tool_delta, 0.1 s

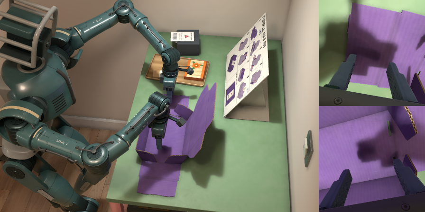R -33 1303 1077, 1 100 2, -16 2 -99, 70. L 7 1355 1362, -2 99 -11, -16 -11 -98, 52. Base. Camera 1391, -2 72 69, 100 3 0

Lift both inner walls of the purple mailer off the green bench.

R500517483500500500490 L500482497505501500508 B500500500
